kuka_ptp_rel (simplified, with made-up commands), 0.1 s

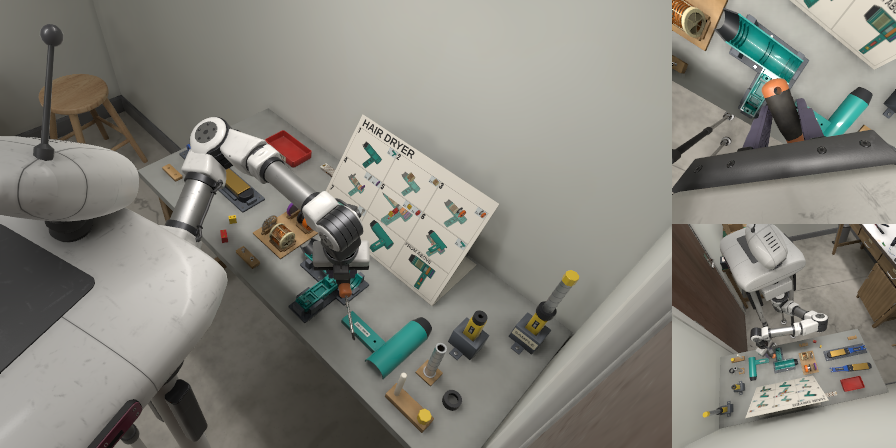R joints -22 109 71 128 77 101 -138, 531 -244 152, 27 5 -96, 47 -88 9, 36. Torso joints 507. Base. Camera -51 -481 1021, 60 27 -75, 48 -88 7

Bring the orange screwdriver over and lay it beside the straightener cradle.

PTP_REL {A1 -4.53, A2 -0.33, A3 -0.64, A4 2.46, A5 -0.43, A6 0.35, A7 -1.74}
GRIP(27.9)
